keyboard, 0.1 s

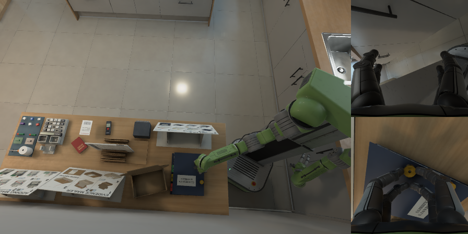R 171 1379 157, 0 100 0, 39 0 -92, 20, tips 18 -17 146, 18 19 146, -18 6 143, -18 -8 143. L 975 1500 220, 53 57 62, -32 82 -48, 126, tips 19 74 147, 18 -74 146, -18 -74 147, -18 74 147. Base. Camera 2199, 0 93 36, 100 0 0

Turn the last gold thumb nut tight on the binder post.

R> w4 e12 x15 thumb 0 2 -1 index 0 -3 -1 middle 0 -3 -1 ring 0 3 -1
